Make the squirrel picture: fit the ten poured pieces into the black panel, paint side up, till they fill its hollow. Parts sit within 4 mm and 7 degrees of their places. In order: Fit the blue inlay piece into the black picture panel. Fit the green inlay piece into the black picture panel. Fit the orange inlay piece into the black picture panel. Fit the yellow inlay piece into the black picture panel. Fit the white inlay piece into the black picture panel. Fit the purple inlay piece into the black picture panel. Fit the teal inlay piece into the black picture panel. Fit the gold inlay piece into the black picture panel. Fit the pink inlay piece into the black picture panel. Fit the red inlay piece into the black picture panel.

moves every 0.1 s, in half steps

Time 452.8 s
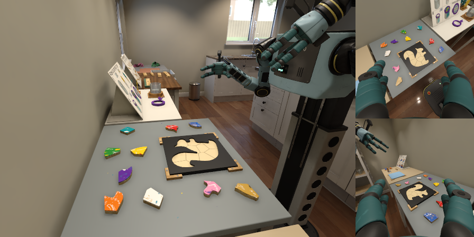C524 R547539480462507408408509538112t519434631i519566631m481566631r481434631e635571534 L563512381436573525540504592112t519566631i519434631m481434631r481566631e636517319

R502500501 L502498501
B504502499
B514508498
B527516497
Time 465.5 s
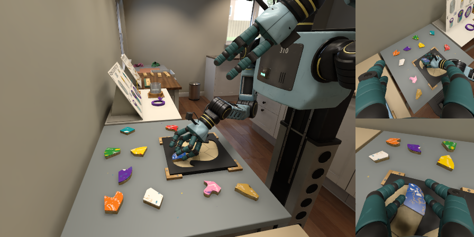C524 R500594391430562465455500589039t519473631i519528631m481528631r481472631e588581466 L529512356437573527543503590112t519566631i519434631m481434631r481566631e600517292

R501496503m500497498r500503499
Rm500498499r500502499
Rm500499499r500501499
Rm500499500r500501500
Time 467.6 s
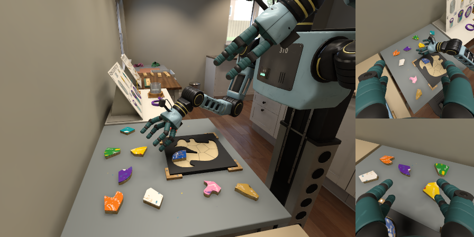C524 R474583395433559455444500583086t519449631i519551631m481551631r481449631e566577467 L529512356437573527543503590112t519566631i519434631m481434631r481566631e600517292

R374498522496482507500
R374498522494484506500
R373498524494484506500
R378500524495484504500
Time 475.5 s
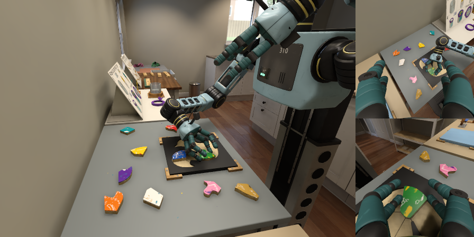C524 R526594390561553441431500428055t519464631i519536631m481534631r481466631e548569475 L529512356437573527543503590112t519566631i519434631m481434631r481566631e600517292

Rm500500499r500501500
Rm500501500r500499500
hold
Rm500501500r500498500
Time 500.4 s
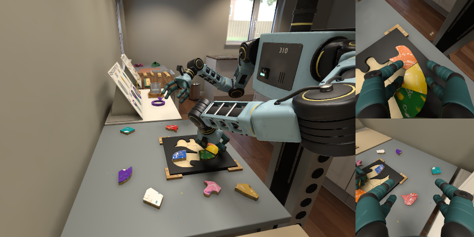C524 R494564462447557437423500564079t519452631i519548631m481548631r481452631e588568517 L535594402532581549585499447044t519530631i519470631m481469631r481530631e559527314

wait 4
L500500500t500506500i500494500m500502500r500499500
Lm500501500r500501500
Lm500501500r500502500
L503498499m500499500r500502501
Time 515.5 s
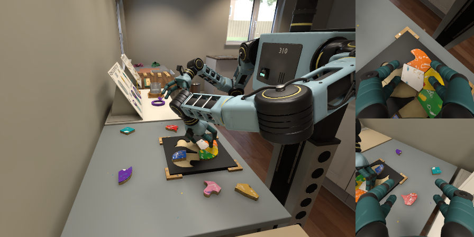C524 R494564462447557437423500564079t519452631i519548631m481548631r481452631e588568517 L526593410541583539579489440060t519538631i519462631m481462631r481538631e549531329

hold
hold
hold
L503482499
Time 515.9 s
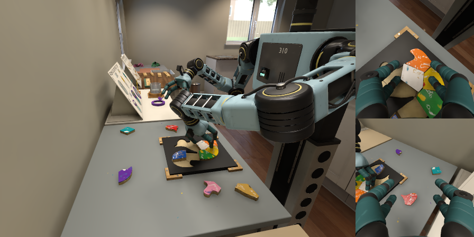C524 R494564462447557437423500564079t519452631i519548631m481548631r481452631e588568517 L526593410541583538579489440060t519538631i519462631m481462631r481538631e549530329

L503468499
L503468499
L504482500
L515494513
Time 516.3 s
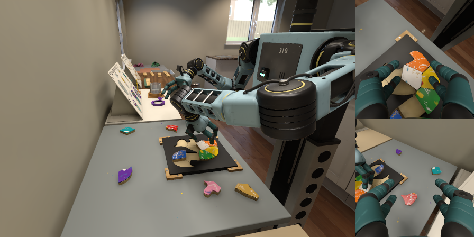C524 R494564462447557437423500564079t519452631i519548631m481548631r481452631e588568517 L527589410541583538579489440060t519538631i519462631m481462631r481538631e549528328

L526498527
L535500539
L537500540
L528502528
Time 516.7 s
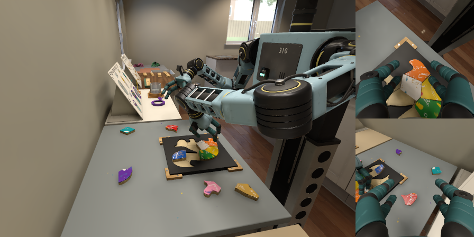C524 R494564462447557437423500564079t519452631i519548631m481548631r481452631e588568517 L531589415541583538579489440060t519538631i519462631m481462631r481538631e548529330

L515504513
L507512504
L503520499
L503522499
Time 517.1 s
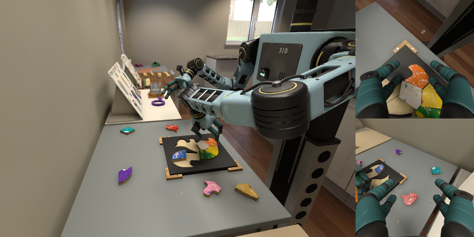C524 R494564462447557437423500564079t519452631i519548631m481548631r481452631e588568517 L533590417541583538579489440060t519538631i519462631m481462631r481538631e548530331

L502520497
L505512496
L506506494
L508500493
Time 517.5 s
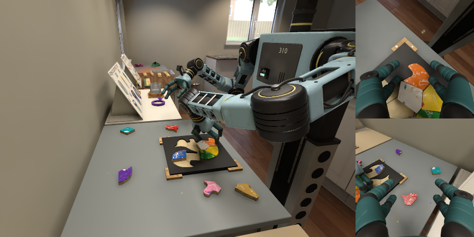C524 R494564462447557437423500564079t519452631i519548631m481548631r481452631e588568517 L533593417541583538579489440060t519538631i519462631m481462631r481538631e548531331

L508498493
L507498495
L505496496
L501482498
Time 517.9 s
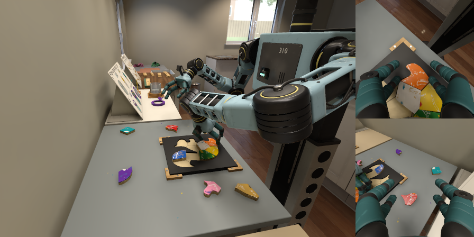C524 R494564462447557437423500564079t519452631i519548631m481548631r481452631e588568517 L534593416541583538579489440060t519538631i519462631m481462631r481538631e549531330

L496468500
L484468491
L474482478
L465494468
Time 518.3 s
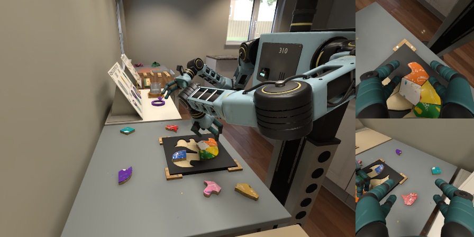C524 R494564462447557437423500564079t519452631i519548631m481548631r481452631e588568517 L532589415541583538579489440060t519538631i519462631m481462631r481538631e549529329

L462498469
L473498480
L487500490
hold
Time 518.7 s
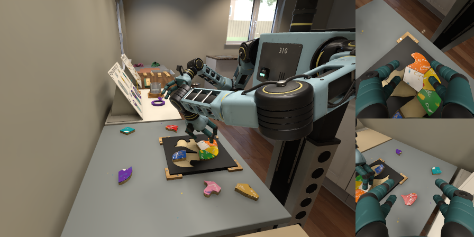C524 R494564462447557437423500564079t519452631i519548631m481548631r481452631e588568517 L526588411541582539579489440060t519538631i519462631m481462631r481538631e549529329

hold
hold
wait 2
L496484495502494501500t500510500i500490500m500490500r500510500
L489472491502486501500
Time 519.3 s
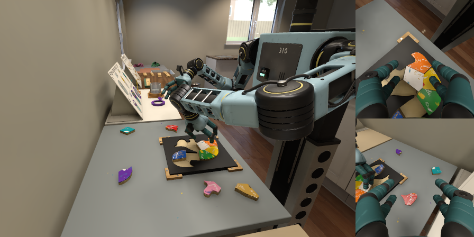C524 R494564462447557437423500564079t519452631i519548631m481548631r481452631e588568517 L526587411540583539580489441070t519543631i519458631m481458631r481542631e549529329

L473470482502468501500e512482470
L458480473503450499500e520484461
L444488465504434500500
L435494460506426501500
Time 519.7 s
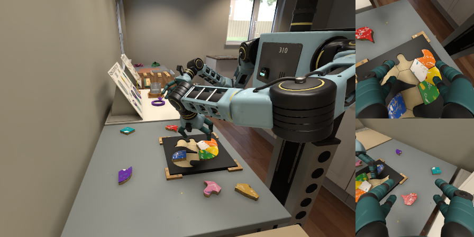C524 R494564462447557437423500564079t519452631i519548631m481548631r481452631e588568517 L518584407527582551594490467079t519548631i519453631m481452631r481547631e552526323

L432498458505422503500
L432498458505420503500
L430498457505420503500
L431498456504420505500
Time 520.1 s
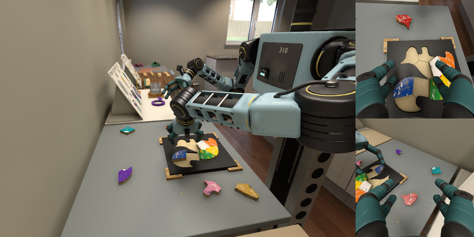C524 R494564462447557437423500564079t519452631i519548631m481548631r481452631e588568517 L505584400499580560599491513080t519548631i519452631m481452631r481547631e558526315

L431498456503420506500
L433498457503420506500
L434498458503420506500e512478484
L434498458503418506500e501476494
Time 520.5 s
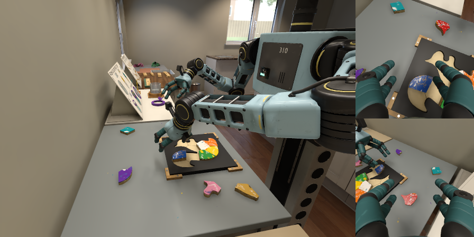C524 R494564462447557437423500564079t519452631i519548631m481548631r481452631e588568517 L492584392470579553582493557080t519548631i519452631m481452631r481547631e561523310

L434498458500418507500e495482501
L433498457500420507500e491498508
L433498457499420509500
L435498456498418508500
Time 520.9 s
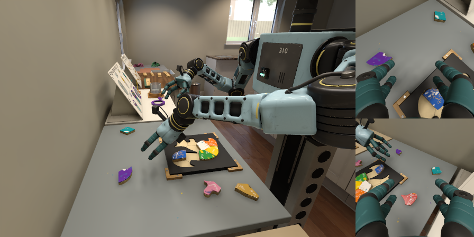C524 R494564462447557437423500564079t519452631i519548631m481548631r481452631e588568517 L480584384446577534547494588080t519548631i519452631m481452631r481547631e560522311

L434496458498418508500
L434496458496418507500
L434496458496418507500
L436498459494418506500
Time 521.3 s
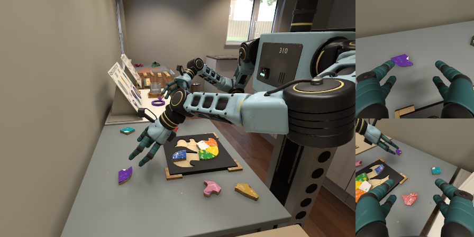C524 R494564462447557437423500564079t519452631i519548631m481548631r481452631e588568517 L468584376435576503501496600080t519548631i519452631m481452631r481547631e555526318

L436500459494418506500
L438502460493418505500
L443506463493424505500
L452512468494434503500
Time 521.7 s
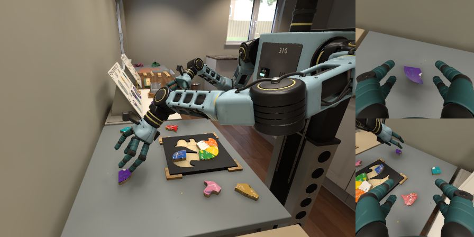C524 R494564462447557437423500564079t519452631i519548631m481548631r481452631e588568517 L457585369440575471456498590080t519548631i519452631m481452631r481547631e547528332

L467522477495450501500
L479530484496466502500
L492524493
hold
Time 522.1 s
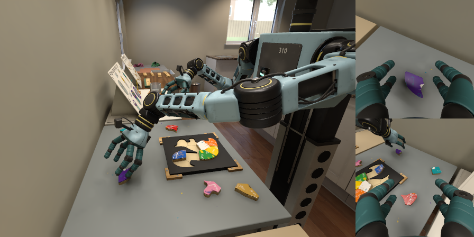C524 R494564462447557437423500564079t519452631i519548631m481548631r481452631e588568517 L453589366446574459439499579080t519548631i519452631m481452631r481547631e543531344

L503502499
hold
hold
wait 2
L503510499t500488500i500511500m500511500r500489500
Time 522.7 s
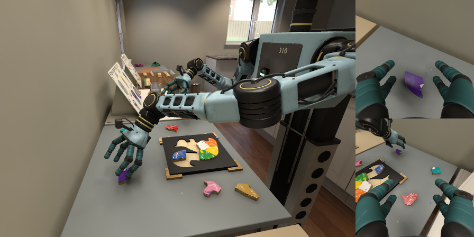C524 R494564462447557437423500564079t519452631i519548631m481548631r481452631e588568517 L453589366446573459439499579079t519548631i519453631m481452631r481547631e543531345

L504522498
L504532498t500489500i500511500m500511500r500489500
L504534498t500489500i500511500m500511500r500489500
L503528499500498500500t500497499i500505499m500505499r500495499
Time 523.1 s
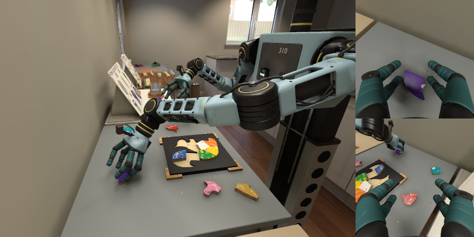C524 R494564462447557437423500564079t519452631i519548631m481548631r481452631e588568517 L453595366446573459439500579049t519532631i519466631m481466631r481533631e544533346

L503520499t500488497i500518496m500518496r500482496
L503512499t500498500i500503500m500503500r500497500
Lt500489499i500515497m500516497r500484497
Lt500485496i500523492m500528491r500472491
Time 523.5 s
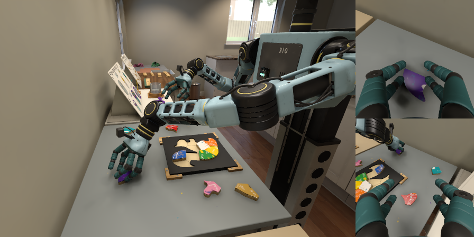C524 R494564462447557437423500564079t519452631i519548631m481548631r481452631e588568517 L453597366446573458438499579027t519523630i519479629m481470631r481529631e544534348

Lt500503501i500496501m500502500r500498500
Lm500502500
Lm500503501
hold
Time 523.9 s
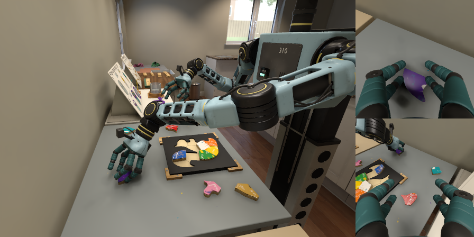C524 R494564462447557437423500564079t519452631i519548631m481548631r481452631e588568517 L453597366446573458438500579038t519528631i519473631m481469631r481531631e544535348

Lt500501500m500505500r500496500
hold
Lm500506499r500495500
hold
Lm500506499r500494500
Lm500507499
Lr500493499
Lm500508499
hold
Lr500492499
Lm500509498r500492498
L504492498t500501500i500498500m500507498r500494498
